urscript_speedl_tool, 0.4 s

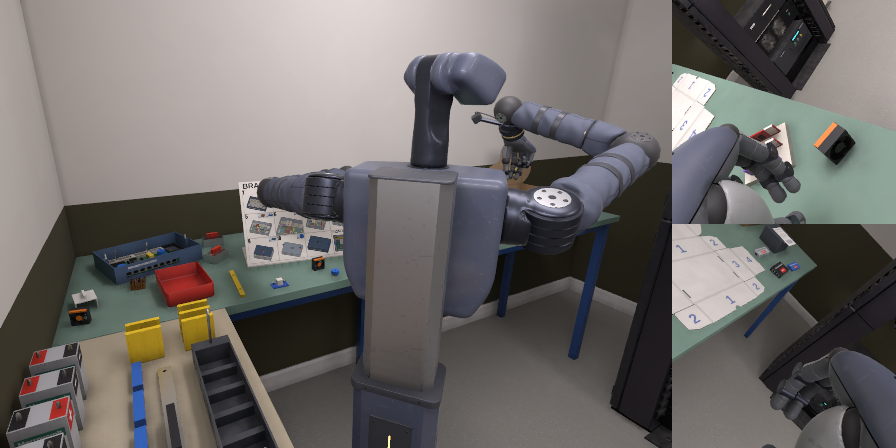R 536 218 1173, -1 100 0, 76 0 65, 29, tips 15 25 124, 24 69 125, 7 69 125, -10 40 66, -21 39 60. L 144 452 1330, 0 100 -1, -100 0 3, 14, tips 15 -33 124, 24 -62 125, 6 -62 125, -10 -40 66, -21 -39 59. Base. Camera 547, 0 31 95, 100 -1 0

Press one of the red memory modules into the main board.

speedl(in_tool([0.000, 0.000, 0.000, 0.00, 0.00, 0.00]), a=5) # right
rq_move(177) # right
set_thumb([0.000, 0.000, 0.000]) # right
set_index([0.000, 0.000, 0.000]) # right
set_middle([0.000, 0.000, 0.000]) # right
set_ring([0.000, 0.000, 0.000]) # right
set_little([0.000, 0.000, 0.000]) # right
speedl(in_tool([-0.084, -0.268, 0.031, 0.01, 0.01, 0.35]), a=5) # left
rq_move(244) # left
set_thumb([0.000, 0.013, 0.006]) # left
set_index([0.001, -0.002, 0.004]) # left
set_middle([0.000, -0.004, 0.004]) # left
set_ring([-0.001, 0.000, 0.002]) # left
set_little([-0.001, -0.002, 0.004]) # left
set_base([0.000, 0.000, 0.000])
